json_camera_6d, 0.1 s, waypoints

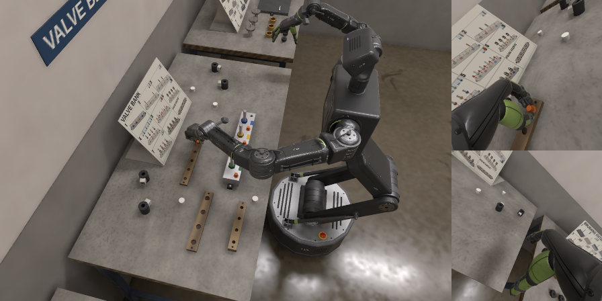R 308 -572 1684, 2 60 80, -97 -18 15, 96, tips 15 -12 123, 23 106 124, 6 106 125, -10 40 66, -21 39 60. L -129 -46 1513, -3 58 81, 60 66 -45, 16, tips 15 -31 124, 24 -62 125, 6 -61 125, -10 -40 66, -21 -39 59. Base. Camera 1212, -1 -61 -80
{"right": {"position": [0.308, -0.572, 1.684], "rotation": [-0.236, 0.776, -0.584, -0.972, -0.179, 0.155], "gripper": 0.096, "thumb": [0.015, -0.012, 0.123], "index": [0.023, 0.106, 0.124], "middle": [0.006, 0.106, 0.125], "ring": [-0.010, 0.040, 0.066], "little": [-0.021, 0.039, 0.060]}, "left": {"position": [-0.129, -0.046, 1.513], "rotation": [0.799, -0.476, 0.368, 0.601, 0.661, -0.449], "gripper": 0.016, "thumb": [0.015, -0.031, 0.124], "index": [0.024, -0.062, 0.125], "middle": [0.006, -0.061, 0.125], "ring": [-0.010, -0.040, 0.066], "little": [-0.021, -0.039, 0.059]}, "base": [0.000, 0.000, 0.000]}

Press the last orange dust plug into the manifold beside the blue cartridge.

{"right": {"position": [0.309, -0.572, 1.684], "rotation": [-0.237, 0.774, -0.587, -0.972, -0.184, 0.149], "gripper": 0.096, "thumb": [0.015, -0.012, 0.123], "index": [0.023, 0.106, 0.124], "middle": [0.005, 0.106, 0.125], "ring": [-0.010, 0.040, 0.066], "little": [-0.021, 0.039, 0.060]}, "left": {"position": [-0.129, -0.043, 1.517], "rotation": [0.798, -0.476, 0.369, 0.602, 0.663, -0.445], "gripper": 0.006, "thumb": [0.015, -0.036, 0.124], "index": [0.024, -0.057, 0.125], "middle": [0.006, -0.055, 0.125], "ring": [-0.010, -0.040, 0.065], "little": [-0.021, -0.039, 0.060]}, "base": [0.000, 0.000, 0.000]}
